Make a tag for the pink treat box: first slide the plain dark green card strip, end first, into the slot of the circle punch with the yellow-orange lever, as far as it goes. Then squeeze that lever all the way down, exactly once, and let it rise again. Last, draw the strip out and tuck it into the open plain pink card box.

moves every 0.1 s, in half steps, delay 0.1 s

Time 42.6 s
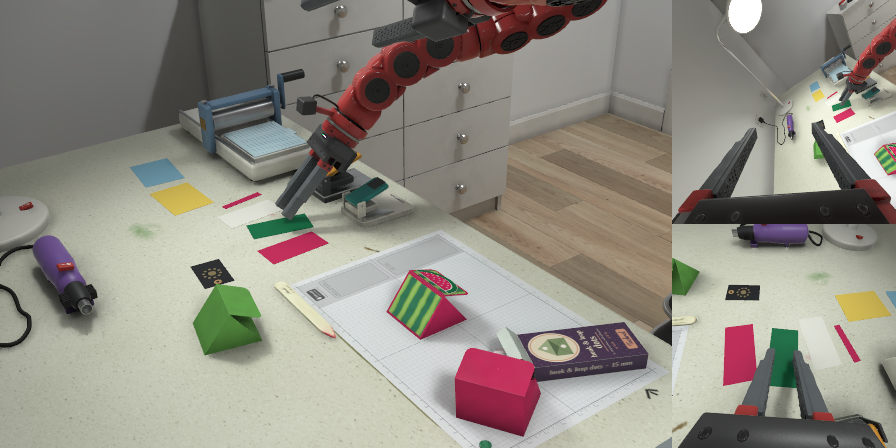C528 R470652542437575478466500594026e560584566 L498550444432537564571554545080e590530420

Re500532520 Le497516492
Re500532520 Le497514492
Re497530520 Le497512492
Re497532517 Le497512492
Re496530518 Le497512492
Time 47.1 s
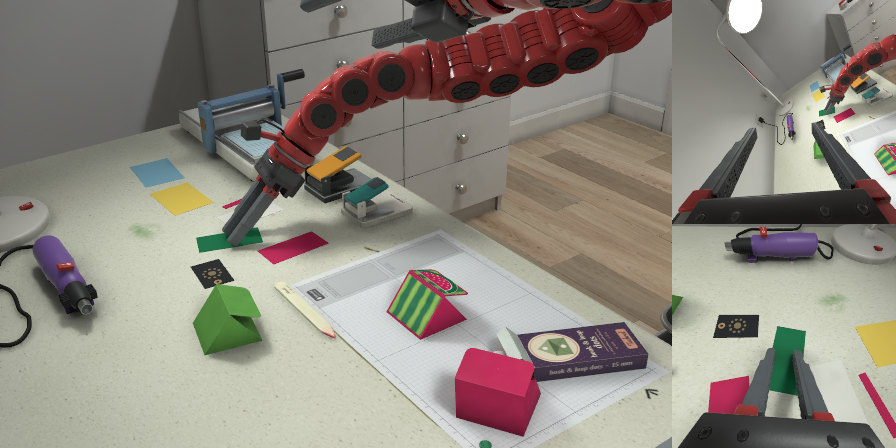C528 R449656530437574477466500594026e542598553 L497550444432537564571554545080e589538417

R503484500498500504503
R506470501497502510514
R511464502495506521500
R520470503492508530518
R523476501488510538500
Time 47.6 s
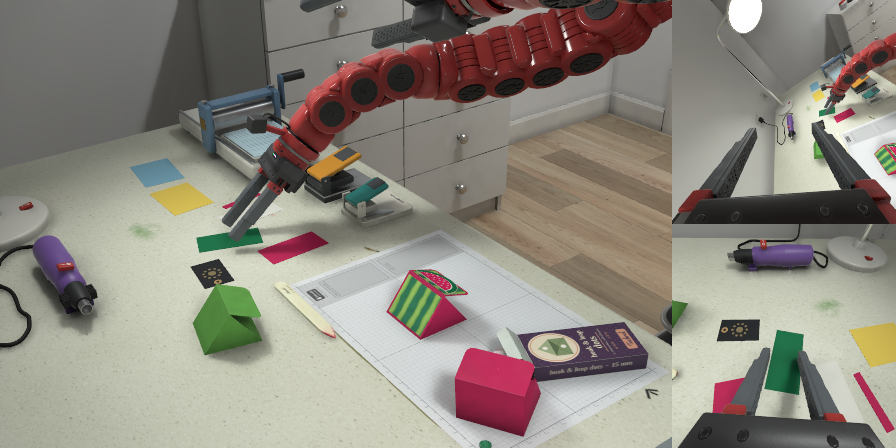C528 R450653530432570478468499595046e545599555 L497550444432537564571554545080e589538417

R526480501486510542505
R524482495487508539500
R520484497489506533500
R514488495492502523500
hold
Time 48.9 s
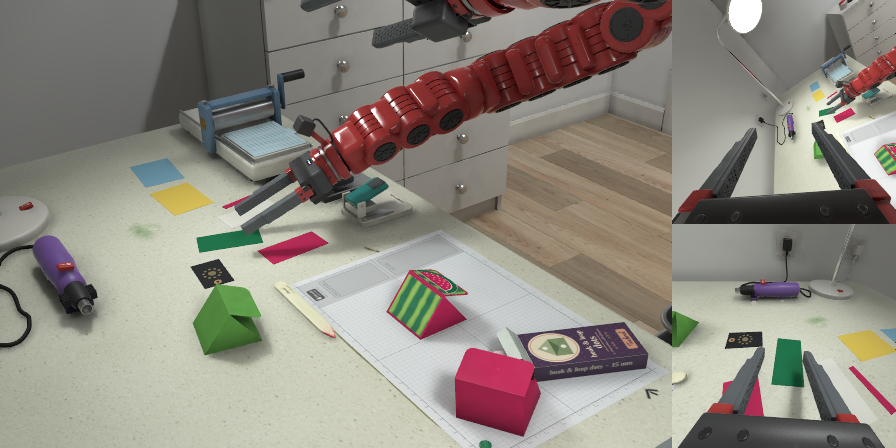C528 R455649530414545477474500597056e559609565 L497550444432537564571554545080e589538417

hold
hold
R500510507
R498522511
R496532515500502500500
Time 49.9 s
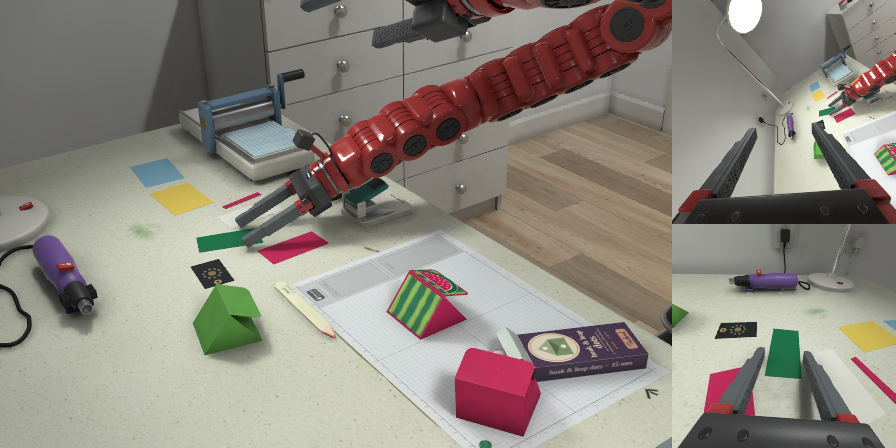C528 R454656532414545478475500597056e559612563 L497550444432537564571554545080e589538417

hold
hold
hold
hold
R503504500500500497497
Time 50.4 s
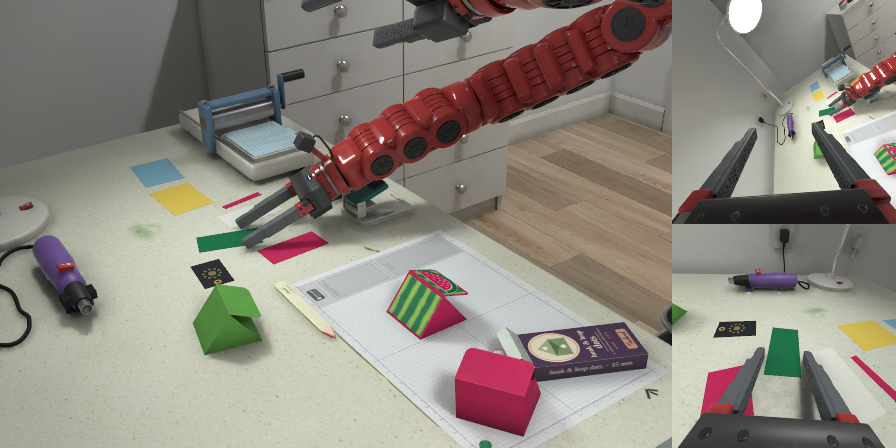C528 R454656533413545478475500597056e559612563 L498550444432536564571554545080e589538417

hold
hold
R503504500500500500497
hold
R503504500500500500497
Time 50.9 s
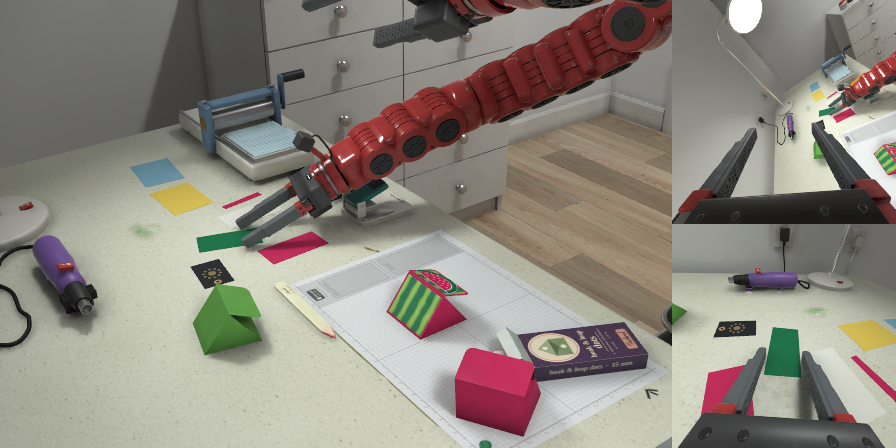C528 R454656533414545478475500597052e559612562 L498550444432536564571554545080e589538417

hold
R503504500502502499497
hold
R503504500500500497500
hold
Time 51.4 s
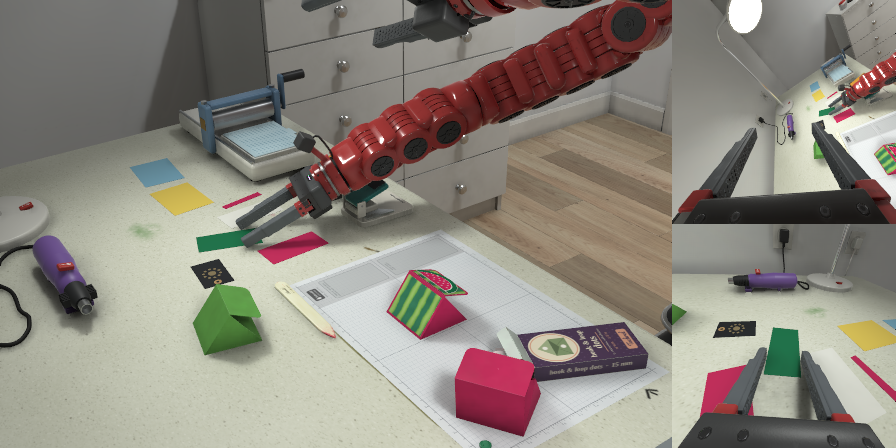C528 R454656533413545478476500597050e559612562 L498550444432536564571554545080e589538417

hold
hold
hold
hold
R503502498
R503500498
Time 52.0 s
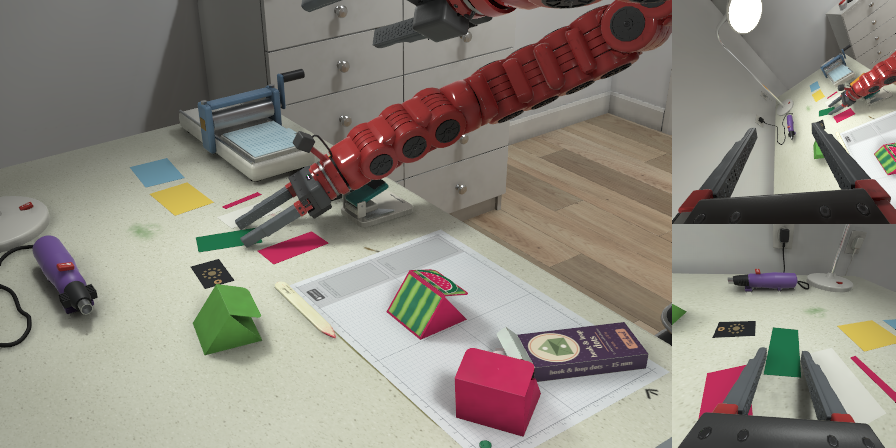C528 R454656533413545478475500597050e559612563 L498550444432536564571554545080e589538417

R503498498
R504496499
R503494500
R503490500
R503486500
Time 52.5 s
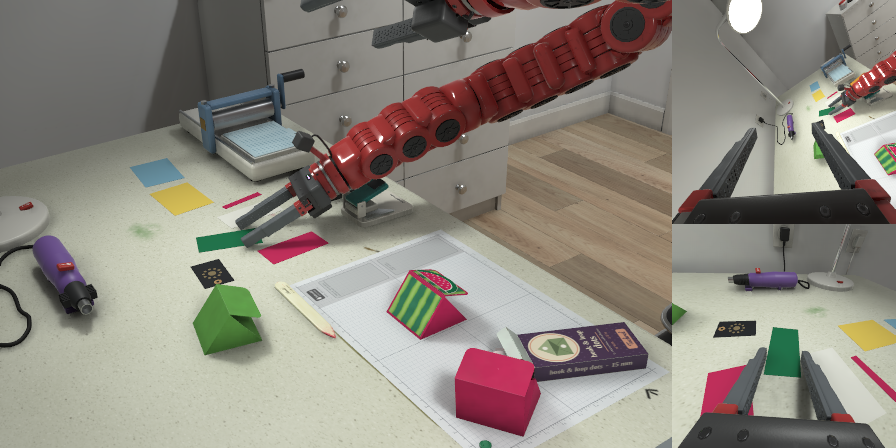C528 R454656533414546478475500597050e559612563 L497550444432537564571554545080e589538417

R503484500
R503486500500500500497
hold
R503494500500500500497
hold
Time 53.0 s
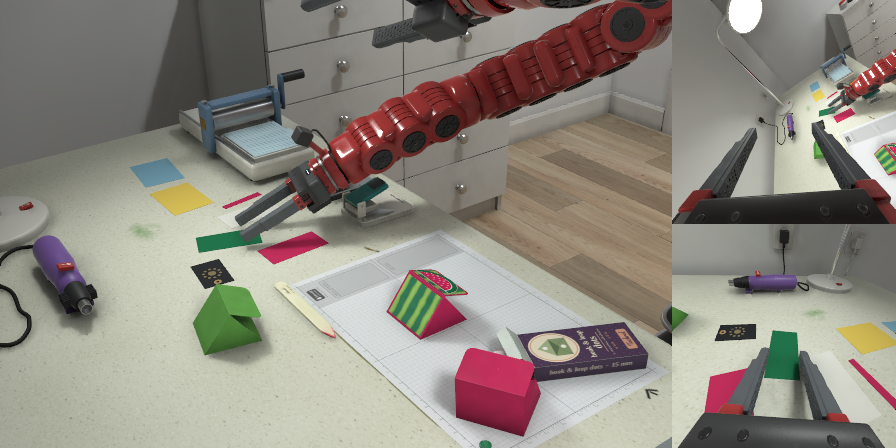C528 R454654533414546478475500597041e559611564 L498550444432537564571554545080e589538417

R504498499500500500497
hold
R503498500500500500497
hold
R503496500500500500497
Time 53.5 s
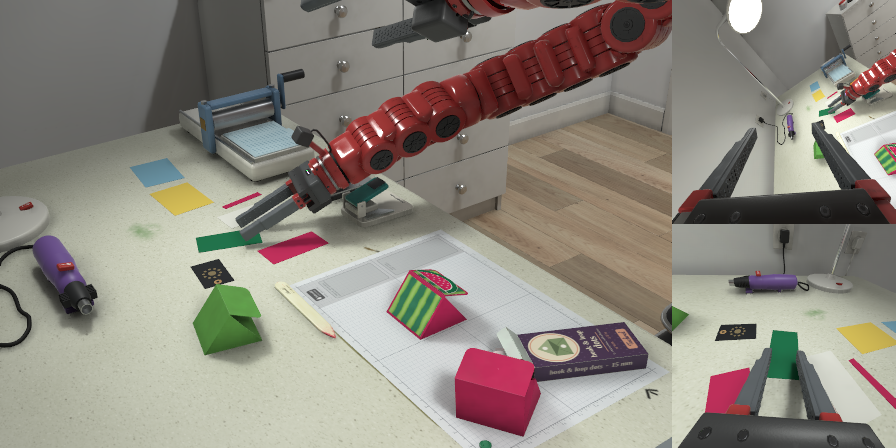C528 R454654533414546478475500597035e559611564 L497550444432537564571554545080e589538417

hold
R504496499500500500497
hold
R503498500500500500497
hold
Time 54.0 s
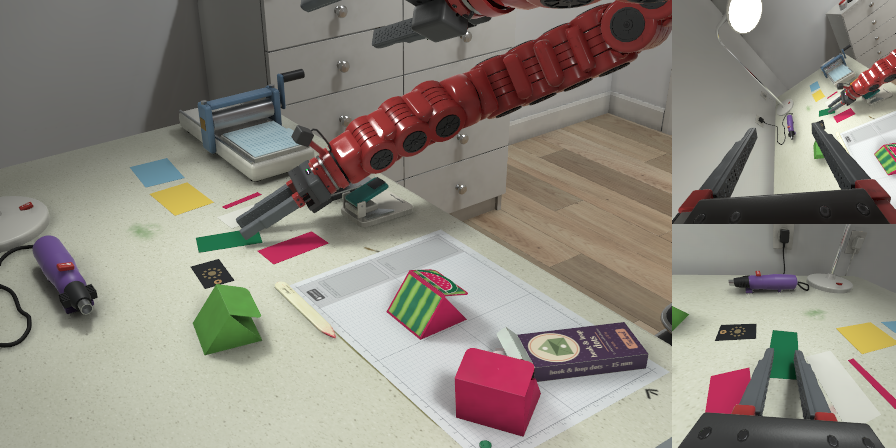C528 R454654533414546478475500597026e559610564 L497550444432537564571554545080e589538417

R503498500500500500497
hold
R502496499500500500497
hold
R502496499500500500536
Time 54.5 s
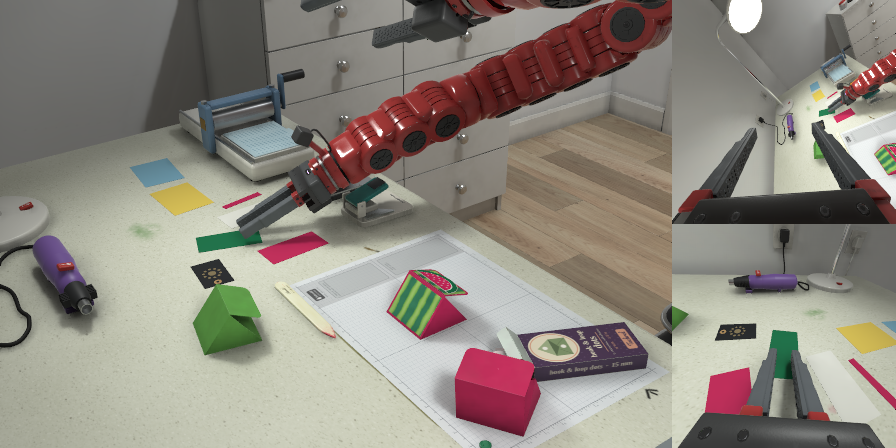C528 R454654533414546478475500597020e559610564 L497550444432537564571554545080e589538417

hold
hold
hold
hold
hold
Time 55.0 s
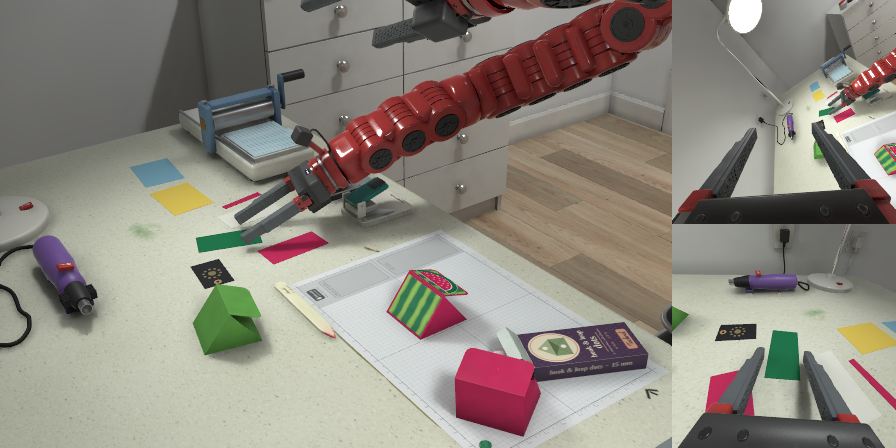C528 R454654533414546478475500597056e559610564 L497550444432537564571554545080e589538417

R503498500
R497502500500500503500
R494506499
R496508498
R499508498500502500500
R502506499
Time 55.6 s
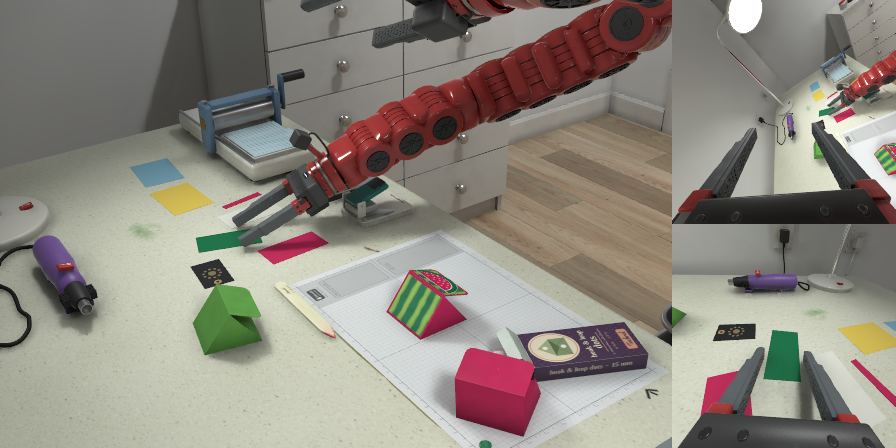C528 R453655532414545478475500597056e558611562 L497550444432537564571554545080e589538417

R502504499
hold
hold
hold
R504500499500500500497
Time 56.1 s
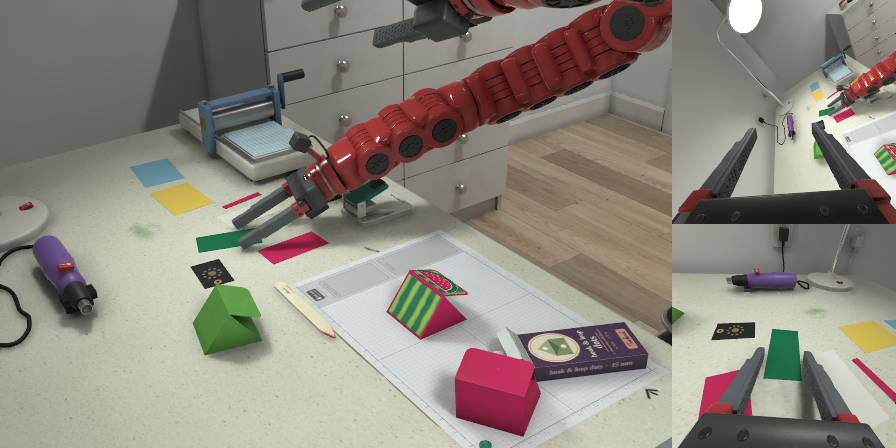C528 R452656532414545478476500597056e558612561 L498550444432536564571554545080e589538417

hold
hold
hold
R503500500500500500497
hold
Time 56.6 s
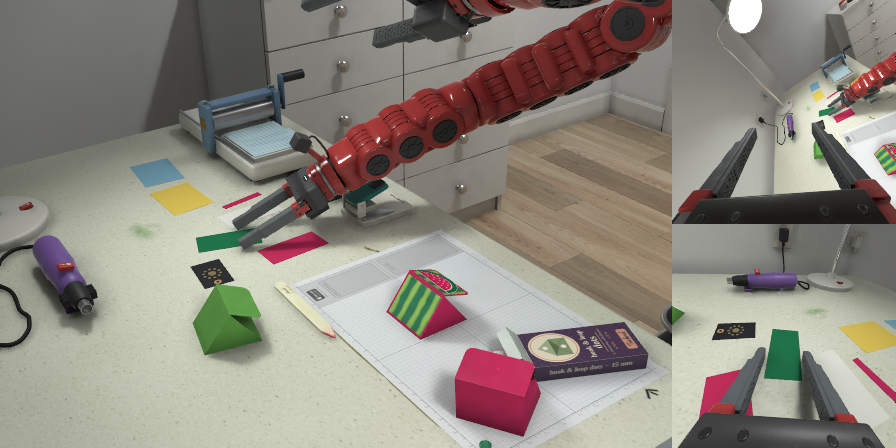C528 R453656532413545478476500597051e558612561 L498550444432536564571554545080e589538417

R503500500500500500497
hold
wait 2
R506500501
R507500502
R508500501
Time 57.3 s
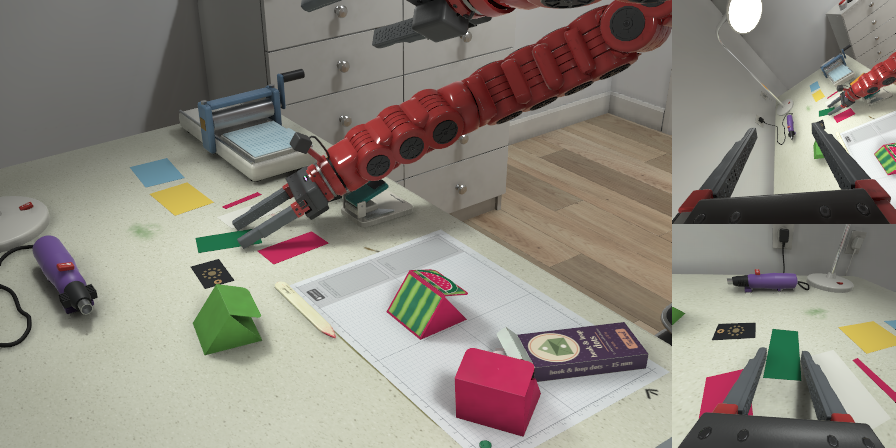C528 R453656532413545478476500597050e558612561 L498550444432536564571554545080e589538417

R510500503
hold
hold
hold
hold
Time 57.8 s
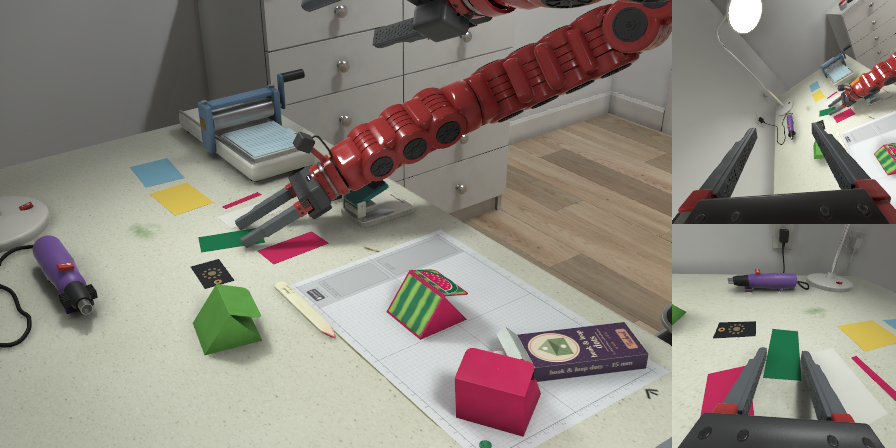C528 R454656532413545478476500597050e559612562 L498550444432536564571554545080e589538417

hold
hold
hold
R503498500
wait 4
R502496499
hold
hold
hold
R503494500
hold
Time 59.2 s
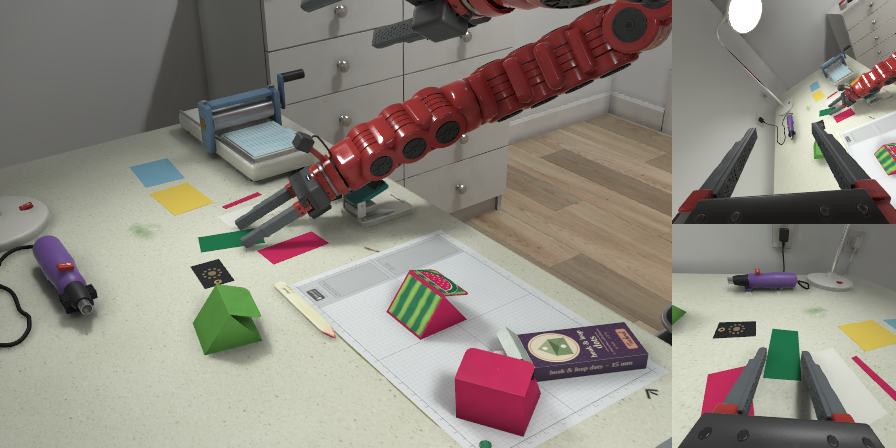C528 R453656532413545478476500597050e559611562 L497550444432537564571554545080e589538417

hold
hold
hold
hold
R503496500500500500497
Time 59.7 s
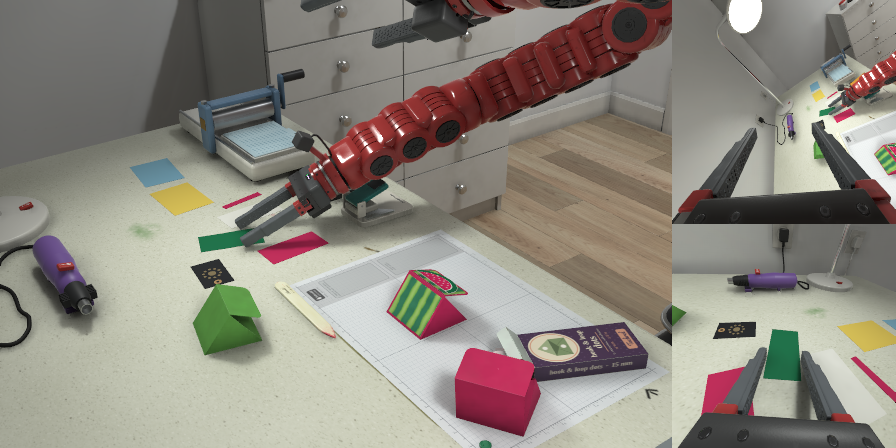C528 R453656532413545478476500597047e559611562 L497550444432537564571554545080e589538417

hold
hold
R503496500500500500497
hold
R503496500500500500497
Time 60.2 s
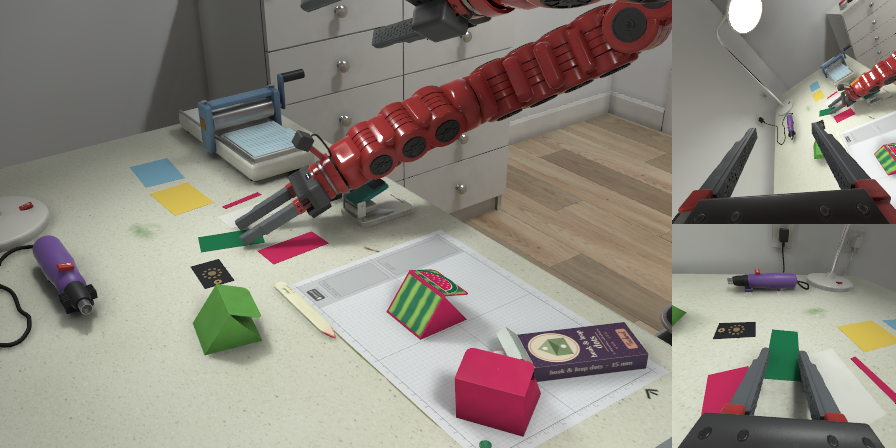C528 R453656533414545478476500597041e559611562 L497550444432537564571554545080e589538417

hold
R504496499500500500497
hold
R504498499500500500497
R503496500
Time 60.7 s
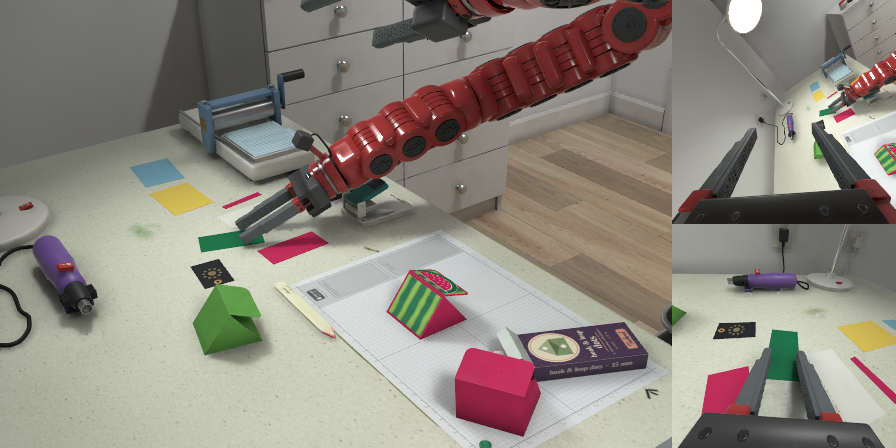C528 R453656532414545478476500597035e559611563 L497550444432537564571554545080e589538417

R503496500500500500497
hold
R503498500500500500497
hold
R503498500500500500497
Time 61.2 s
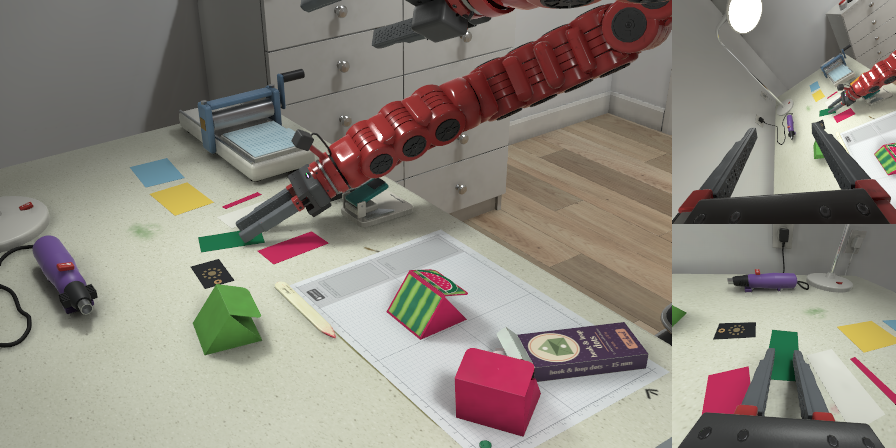C528 R453656533414545478476500597026e559611563 L497550444432537564571554545080e589538417

hold
R504496499500500500497
hold
R504496499500500500497
hold
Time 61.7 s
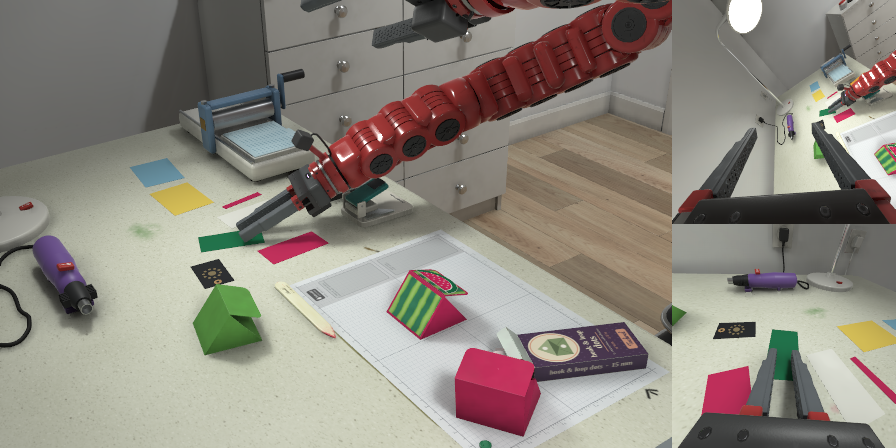C528 R454656533414546478476500597020e559611563 L497550444432537564571554545080e589538417

R503496500500500500497
hold
R503498500500500500497
hold
R503498500500500500497
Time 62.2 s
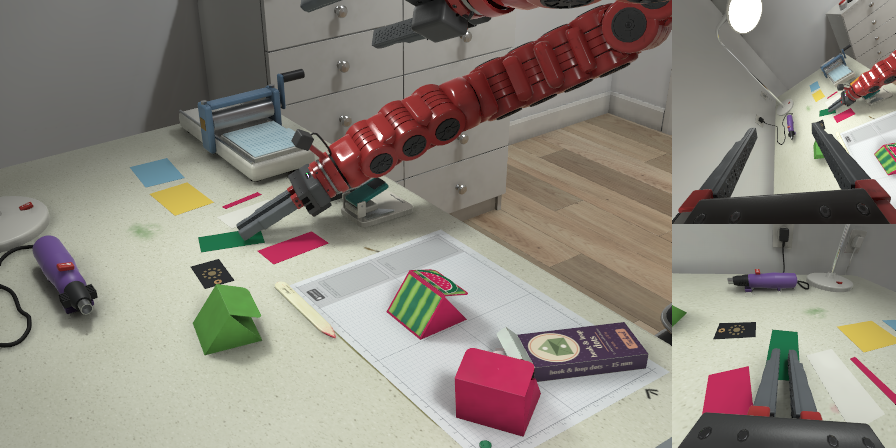C528 R454656533414546478476500597011e559611563 L497550444432537564571554545080e589538417

hold
R502496499500500500497
hold
R503496500498500501540
R503494500498500501540
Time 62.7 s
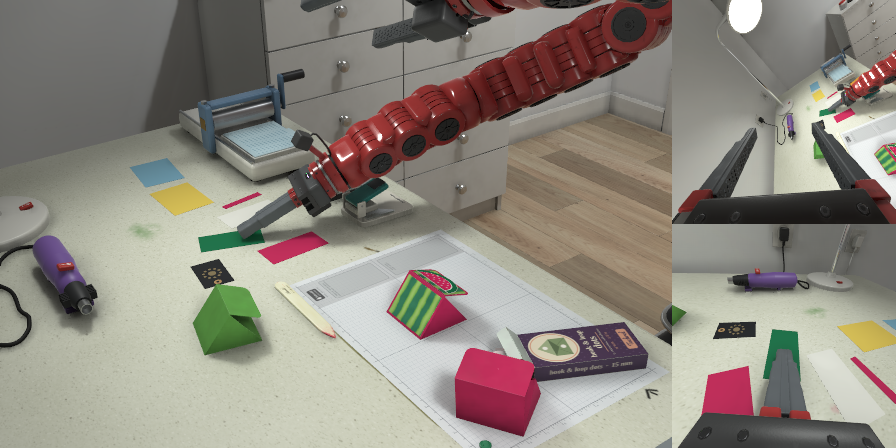C528 R453656532414546478476500597000e559611562 L497550444432537564571554545080e589538417

R503492500501500502540
R504492499501500502540
R504494499500500500537
R508498501
R511500502500502500500
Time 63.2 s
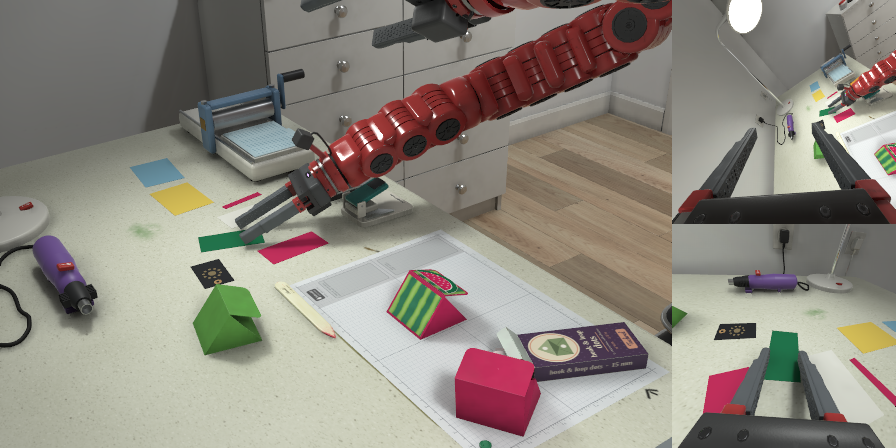C528 R454655532414545478475500597048e559611563 L498550444432537564571554545080e589538417

R511502502
R508504501
R506506501
hold
R504502499
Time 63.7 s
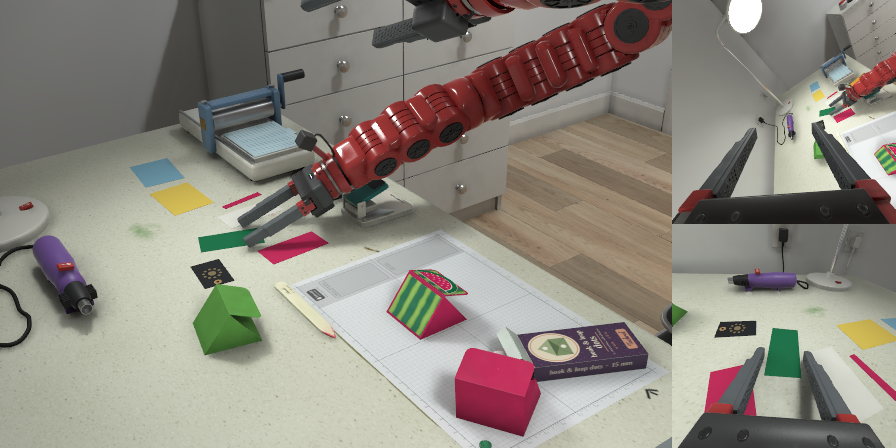C528 R455656533413545479476500597056e560611563 L498550444432537564571554545080e589538417

hold
hold
hold
R503500500500500500497
hold
hold
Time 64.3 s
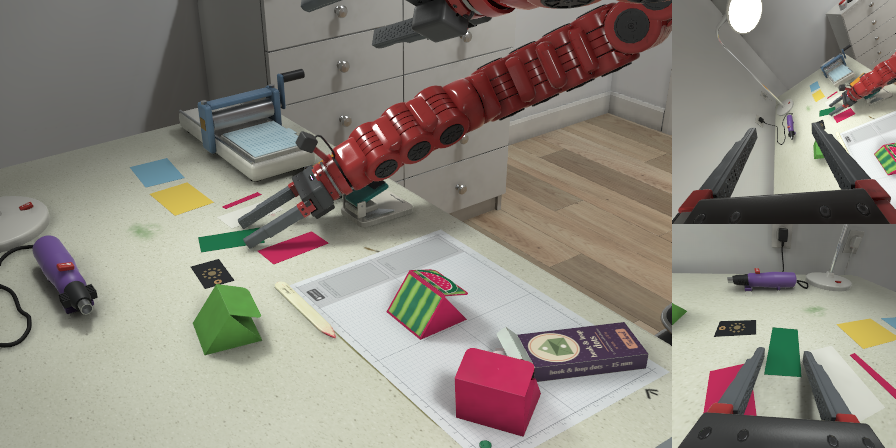C528 R455656533413545479476500597056e560611563 L498550444432536564571554545080e589538417

R504500499500500500497
hold
R504500499502500499497
hold
hold
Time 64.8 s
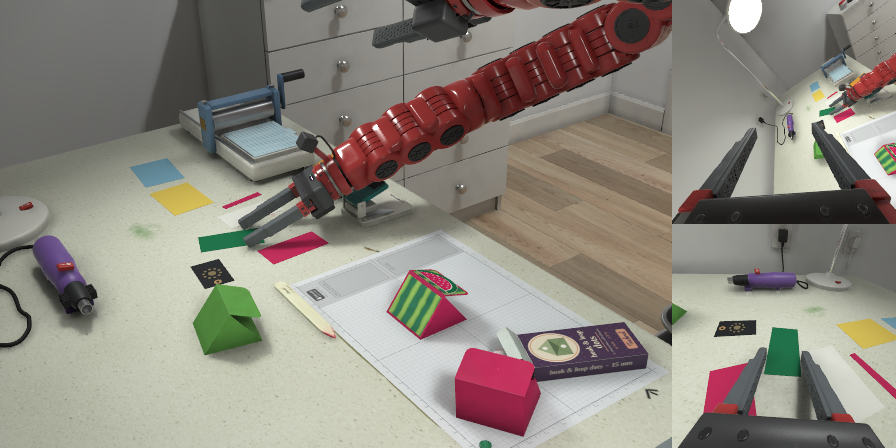C528 R455656533413545479477500597050e560611563 L498550444432536564571554545080e589538417

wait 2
R503502500
hold
Re500512497
hold
R499504498500496497500
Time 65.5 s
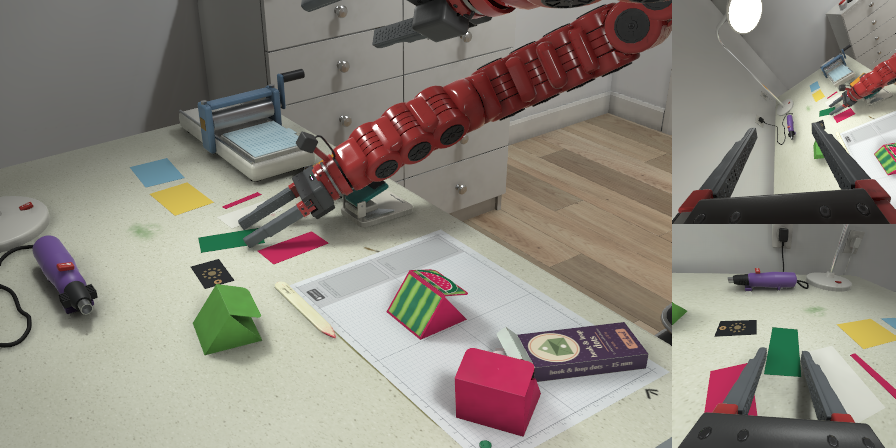C528 R455656532413545479476500597050e560612563 L498550444432536564571554545080e589538417

R491504494500488497500
R488512494500484497500
R483510490500480497500
R479506488502480499500
R474504485502478499500
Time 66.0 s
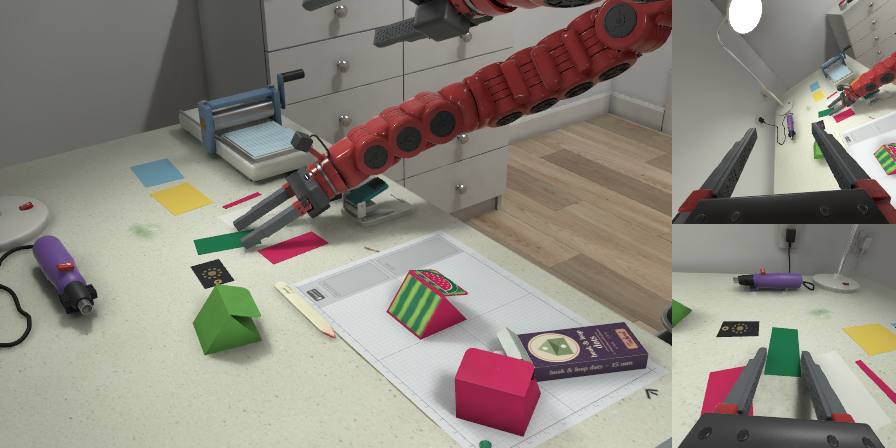C528 R453656531415545473470500595050e558614562 L498550444432536564571554545080e589538417

R472502486500480500500
R473502487500482500500
R474502492502486499500
R475502493502486499500
R476500501502488499500
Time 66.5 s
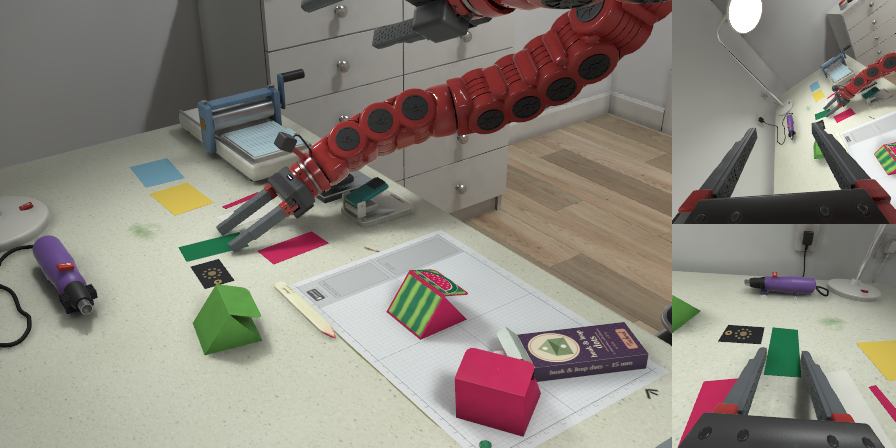C528 R447656528419545463458500591050e551615560 L498550444432536564571554545080e589538417

R479500508
R480500520500496500500
R483500527
R484500529
R484500529
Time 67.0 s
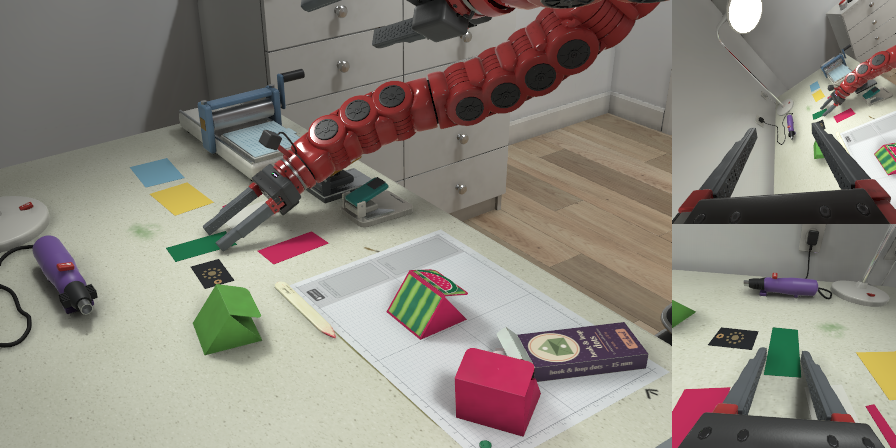C528 R443656530421545458453500588050e545611561 L498550444432536564571554545080e589538417

R484500532
R487500529
R487500529
R485500531
R488500524
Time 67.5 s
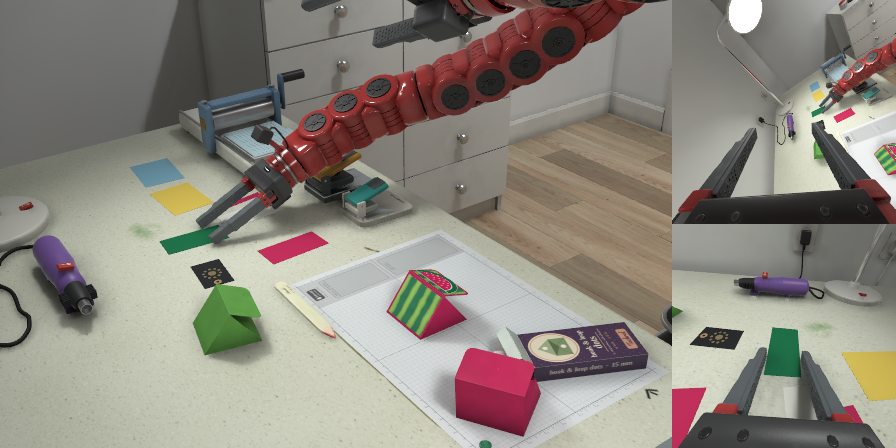C528 R439656536421545458453500588050e540608564 L498550444432536564571554545080e589538417

R493500515
hold
hold
hold
R504500499
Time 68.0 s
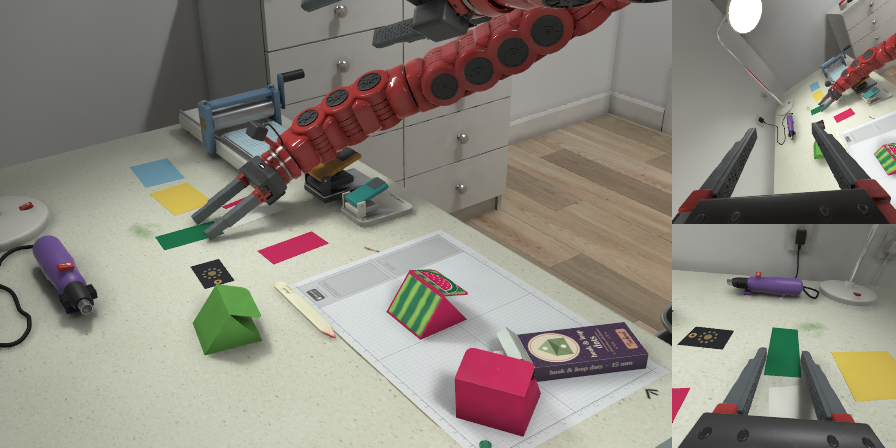C528 R437656539421545458453500588050e537606566 L498550444432536564571554545080e589538417

R506500501
R508500501
R511500505
R512498503
R510494503
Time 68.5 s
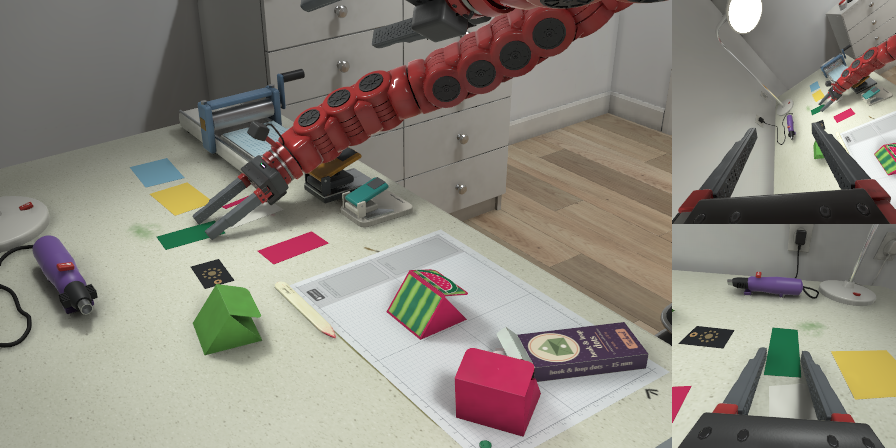C528 R437656539421545458453500588050e538607567 L498550444432537564571554545080e589538417

R508490504
R512488506
R521490512
R531494515500500500497
R533496515
